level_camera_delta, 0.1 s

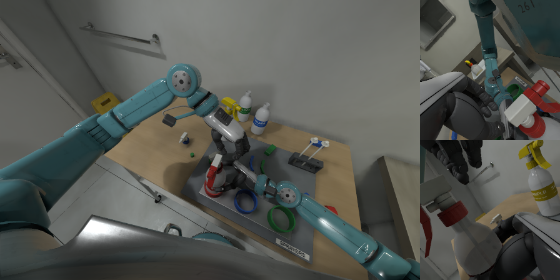R 21 466 199, -93 31 -18, -19 0 98, 60, tips 15 8 124, 22 82 125, 4 83 125. L 57 336 219, 15 99 -8, -86 17 48, 19, tips 16 -29 124, 21 -64 125, 4 -63 125. Base. Camera 1397, 0 78 62, 100 0 0

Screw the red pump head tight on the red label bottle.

R500500500500500500485t501520498i500487499m500493499 L504501472500500500492t499496500i500503500m500505500
